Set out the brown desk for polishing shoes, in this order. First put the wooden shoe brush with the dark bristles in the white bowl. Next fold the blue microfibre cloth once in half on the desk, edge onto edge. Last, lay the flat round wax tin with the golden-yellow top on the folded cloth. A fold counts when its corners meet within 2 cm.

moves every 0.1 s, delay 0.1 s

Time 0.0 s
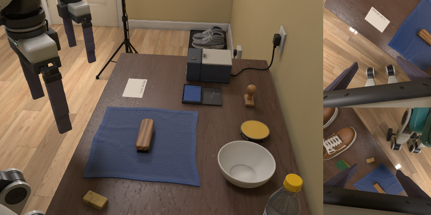C538 R443600375500600500439500579128e414547307 L435622481500600500561500421128e369570515

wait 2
R501500500501502500500
R502501501502505500500
R504502502504507501500
R506503502505510502500
R507503503507513502500e501514493
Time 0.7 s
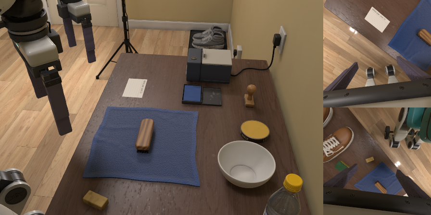C538 R444600376499600504446496584128e414549307 L435622481500600500561500421128e369570515

R508504504508515502500e502518492
R510505505509517503500e502518493
R511506507509520505500e503519493
R512506509510521506500e505521494
R514507510511522507500e505524494
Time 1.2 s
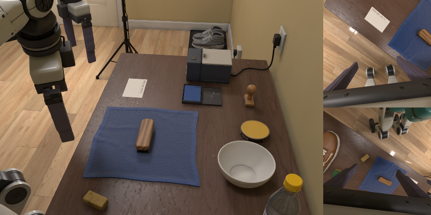C538 R449603379497598521476479595128e415558303 L435622481500600500561500421128e369570515

R514508513511523508500e508526496
R515509516510523510500e511526498
R515509518510523511500e513523502
R515509520509523513500e514523503
R515509523508523514500e516522505
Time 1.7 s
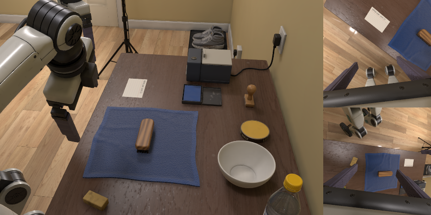C538 R456607386493591540518461590128e420571301 L435622481500600500561500421128e369570515

R515509526507523514500e518520508
R515508528505522514500e520516510
R514507529504521515500e520512511
R513507529503520514500e520508513
R513507529501519514500
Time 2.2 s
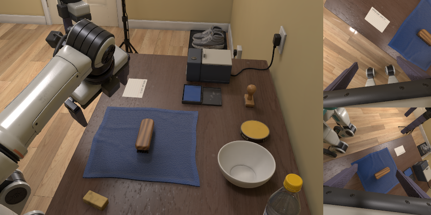C538 R465612402489583555567465566128e430581306 L435622481500600500561500421128e369570515

R513506528500519513500
R513506527499519512500e518501516
R512505524498519511500
R512503522497518509500
R513503519496517508500e511482513 Le500501499
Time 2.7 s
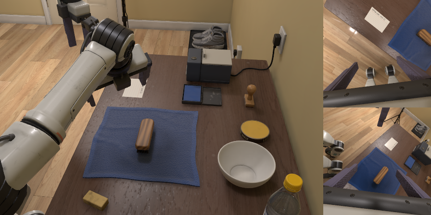C538 R472615416490581557591485538128e441583315 L435622481500600500561500421128e369569515

R514501516496517507500e507473511
R518500514496520507500e506471510
R522500512495523507500e507471513
R521499509495521505500e505475511
R516499504496515502500e503484508
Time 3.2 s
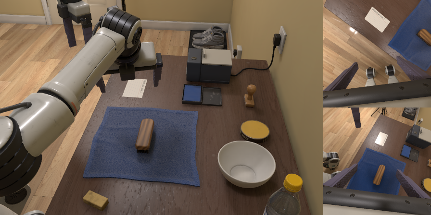C538 R480615424497584554600497509128e446575322 L435622481500600500561500421128e369570515

R512500502497512501500e501489504
R511499502498510501500e501490504
R509499501499508501500e500492503
R507499500499506501500e500494502
R505499500499504500500e500496501
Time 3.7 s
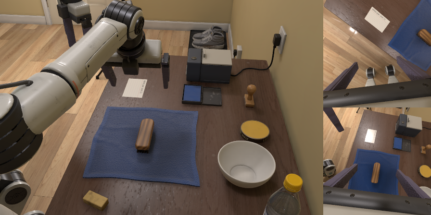C538 R485615425505586550600500491128e447568325 L435622481500600500561500421128e369570515

hold
R500500500500501500500
hold
hold
hold
R500503500e500503500 L500503500e500504500
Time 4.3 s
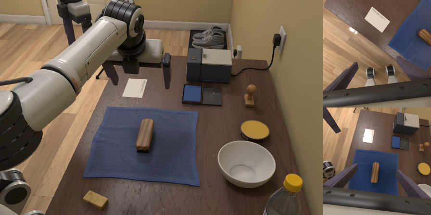C538 R486615425507587549599500486128e447567326 L435622481500600500561500421128e369570515

R500510500e500510500 L500510500e500510500
R500517500e500517500 L500517500e500517500
R501523500e500521499 L500523500e500521500
R500524500e500521499 L500524500e500522501
R500521500e500519499 L500521500e500519500
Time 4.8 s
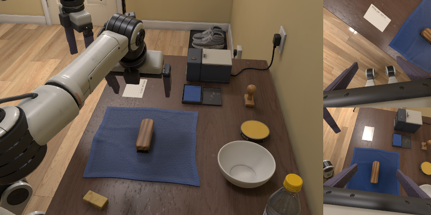C538 R487623425507587549599500487128e447573326 L435631481500600500561500421128e369576515

R500518500e500518500 L500518500e500518500
R500518500e500518500 L500518500e500518500
R500518500e500518500 L500518500e500518500
R500518500e500518500 L500518500e500518500
R500517500e500518500 L500518500e500518500
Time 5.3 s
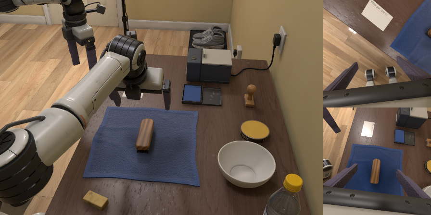C538 R487634425507587549599500487128e447583326 L435641481500600500561500421128e369587515

R500517500e500518500 L500517500e500518500
R500517500e500518500 L500517500e500517500
R500517500e499517500 L500517500e500517500
R500515500e499518500 L500515500e500517499
R500510500e500515501 L500510500e500513499
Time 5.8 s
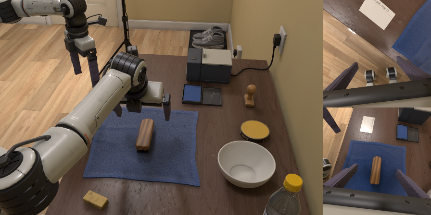C538 R487643425507587549599500487128e447593326 L435650481500600500561500421128e369596515

hold
hold
hold
hold
hold
R500505502500500500492
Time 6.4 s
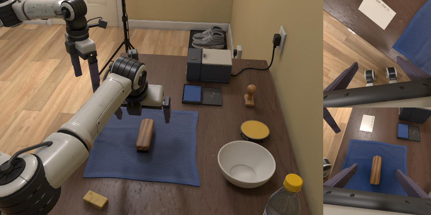C538 R487645425507587549599500487128e447597326 L435652481500600500561500421128e369600515

R501510504500499500469
R501518507
R501525509500499500460
R501530510500499500475
R501532509501500500487
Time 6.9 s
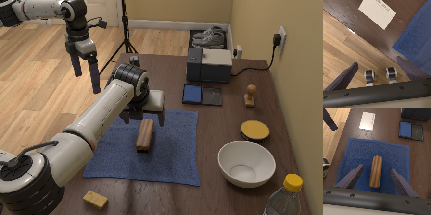C538 R487652428506587549599500488085e448598328 L435652481500600500561500421128e369600515

R501529507
R501525505500500499500
R500518504
R500512503
R500506501
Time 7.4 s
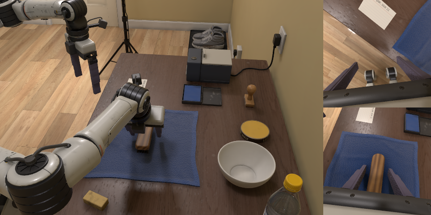C538 R487666431506587550599500488072e451600330 L435652481500600500561500421128e369600515

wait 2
R500500500500500500460
R500500500500500500460
R500500500500500500460
hold
R500500500500500500460
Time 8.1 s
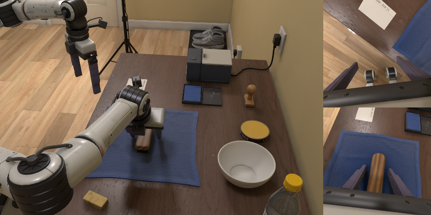C538 R487668432506587550599500488064e451601331 L435652481500600500561500421128e369600515

R500500500500500500460
R500500500500500500490
R500500500500500500490
R500500500500500500490
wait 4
R500495500
R501487499
R502474499500501500500
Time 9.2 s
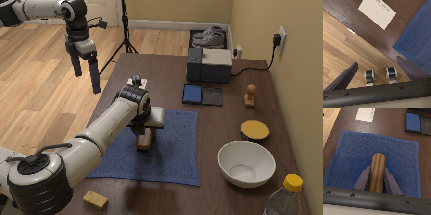C538 R487666432506587550599500488041e451601331 L435652481500600500561500421128e369600515

R506465497500504500500
R521465490500513500500
R537469482500522500500e495490496
R545477477500527500500
R547483475500529500500
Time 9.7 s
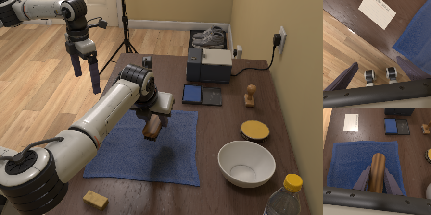C538 R496651427515586548595500470041e449597329 L435652481500600500561500421128e369600515

R548488475500530500500
R548489475500530500500
R548492474499530499500
R547495473499530499500
R546498473500530499500
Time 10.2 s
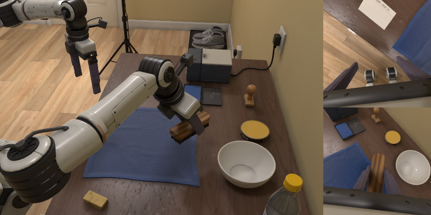C538 R525644412539587530561500421041e450593333 L435652481500600500561500421128e369600515

R546500473500529499500
R546503473499529499500
R545504474499529500500
R541505476500527499500
R535505479500524499500
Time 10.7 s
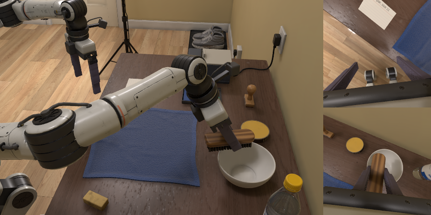C538 R549644397549587505510500401041e455590347 L435652481500600500561500421128e369600515

R525503484499517499500
R515502491499510499500
R507501496500505499500
hold
hold
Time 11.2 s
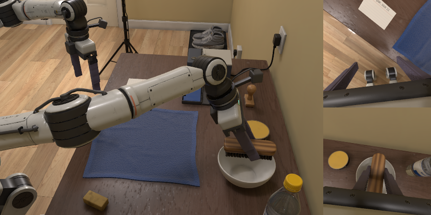C538 R559646391550586494487500401041e459592360 L435652481500600500561500421128e369600515

hold
R500504500
R500509500
R500516500
R499522500
R499523501
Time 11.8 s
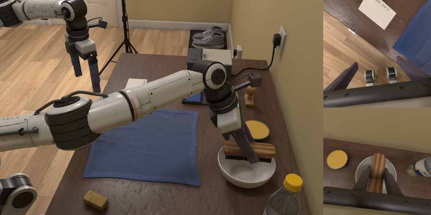C538 R559650391550586494487500401041e459594359 L435652481500600500561500421128e369600515

R500519501
R500514500
R499511499500500500523
hold
R500501500
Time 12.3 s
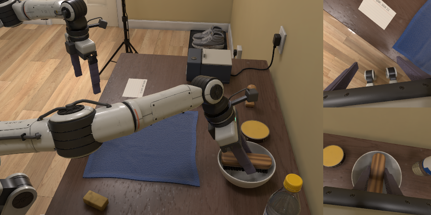C538 R559659391550586494487500401041e460597358 L435652481500600500561500421128e369600515

hold
hold
hold
R499494501 L502501495501502497490
R497485501 L504501488502505494462
R494470501 L507501478503509490500
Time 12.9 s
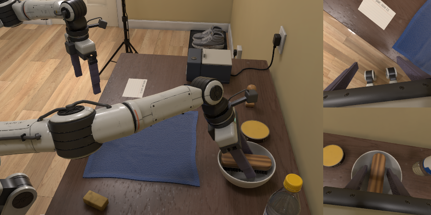C538 R559659391550586494487500401064e460597358 L435652480502600501560500420128e369600515

R489462503500500500487 L511502470504512485460
R476468514500499498500 L513502464505514482500
R463482526499499497475 L514502460505515481500
R457499533499499495500 L515502456506517479500
R455511537499498495494 L516502453506518478500
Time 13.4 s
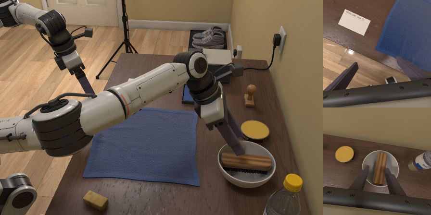C538 R548644397553585494488500401041e456589352 L441653464530595506540493408128e370599514

R453516538500498495500 L516500451506519477460
R454516538500499495500 L515500451506518477460
R458515534499499495500e504505508 L514500454506517479460
R464513529499498496500e505506511 L512500459505515482469
R475509521500499498500e503502510 L508499470503511487500
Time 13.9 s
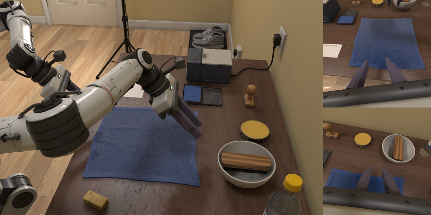C538 R526650415561579494491500400035e456588351 L448654440564577501507495400056e375600507

R484505513500499499500e502500508 L505499482502507491500
R493503506 L503500492
hold
hold
hold
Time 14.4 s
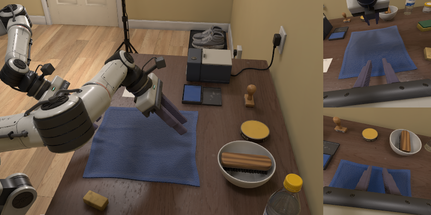C538 R516653424564576495493500400035e457589354 L452653428576564494492500400035e378602504

R500499500
hold
R500499500
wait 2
R501504500 L501504500
R503511500500501500500 L503510500
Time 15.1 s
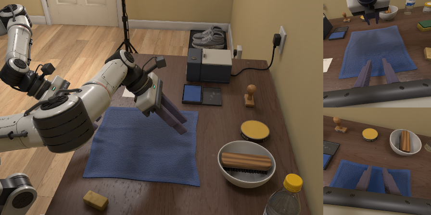C538 R516653424564577495493500400035e457589354 L452653429576564494492500400035e377602504

R506521499 L507519500500501500500
R508528499 L509526499
R507529499 L507527499
R504525499 L504523499
R501518500 L502518500
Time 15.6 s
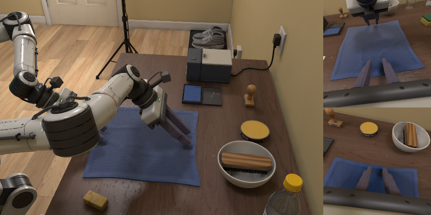C538 R519665423564577495492500400035e459594356 L455665428576564493491500400035e379608503

R500512500 L501513500
R500506500 L500506500
L499505500
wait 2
R500503500500500501490 L499504500500500501490
R500502500500500501490 L499502500500500501490
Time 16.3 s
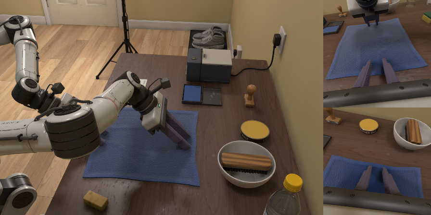C538 R520669423565576495492500400035e459596357 L455668428577563493491500400035e379611502

R499501500500500501490 L499502500500500502490
L499502501500500501490
R499502500500500500490 L498502501500500501490
R498502500500500500490 L498502501500500501490
R498502499500500500490 L498502500501500501492
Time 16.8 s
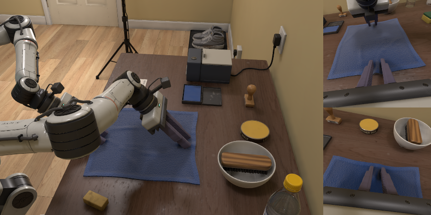C538 R519669423564576495492500400025e459596357 L455668428577563493491500400016e379611503

R499501499500501501492 L498502500500500501492
R499502499500501501492 L498502500500500501500
L499502501500500501495
hold
hold
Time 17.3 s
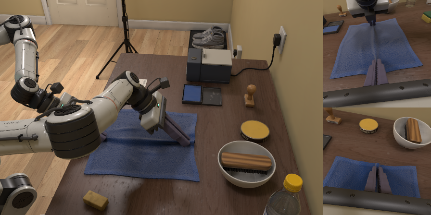C538 R519669423564576495491501400008e459596357 L455668428577564493491500400003e379611503

R500495499e498493500 L500496500
R500487498e497492497 L500487498
R501473496e496490493 L501473496
R502462494 L501462494
R501455492 L500456492e500478494
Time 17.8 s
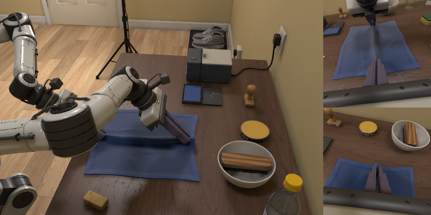C538 R519663422564577495491500400007e458593355 L455663428576564493491500400003e379607502

R500455490 L500454489e500479493
R499454488 L500454488
R499454488 L499454488
R499456490 L499455490
R500461495 L499461495
